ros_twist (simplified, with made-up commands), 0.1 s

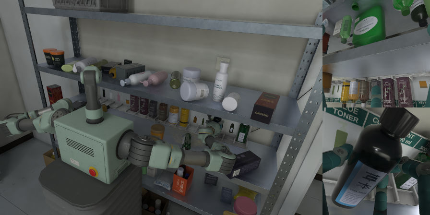R 730 -388 1108, 98 -12 -14, -14 -99 -8, 39, tips 0 -43 146, 9 17 140, -11 17 141. L 326 394 1026, 46 -24 -85, 2 96 -27, 142, tips 0 82 147, 71 -41 147, -71 -41 147. Base. Camera -475 -539 1766, 81 39 -44, 46 -89 5

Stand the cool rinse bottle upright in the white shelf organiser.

right_twist: {linear: {x: 0.175, y: -0.077, z: -0.058}, angular: {x: -0.19, y: -0.06, z: 0.28}}
right_gripper: {position: 0.025}
right_thumb: {thumb_x: 0.000, thumb_y: 0.000, thumb_z: 0.000}
right_index: {index_x: 0.000, index_y: 0.000, index_z: 0.000}
right_middle: {middle_x: 0.000, middle_y: 0.000, middle_z: 0.000}
left_twist: {linear: {x: 0.002, y: -0.003, z: 0.000}, angular: {x: 0.00, y: 0.00, z: 0.00}}
left_gripper: {position: 0.142}
left_thumb: {thumb_x: 0.000, thumb_y: 0.000, thumb_z: 0.000}
left_index: {index_x: 0.000, index_y: 0.000, index_z: 0.000}
left_middle: {middle_x: 0.000, middle_y: 0.000, middle_z: 0.000}
cmd_vel: {linear: {x: 0.000, y: 0.000}, angular: {z: 0.00}}
